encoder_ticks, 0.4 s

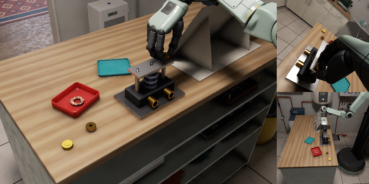R joints 16 22 84 38 -103 -80, 603 -26 148, 0 -1 -100, 28 96 -1, 23, tips 20 35 149, 31 77 150, 8 77 150, -13 48 80. Torso joints 834. Camera 208 685 628, 45 -64 -62, -81 -58 2
2233,2303,3005,2478,874,1138,23,20,35,149,31,77,150,8,77,150,-13,48,80,834

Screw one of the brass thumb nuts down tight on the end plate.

2236,2286,3030,2475,898,1187,5,21,51,144,30,69,147,7,68,146,-13,48,76,834
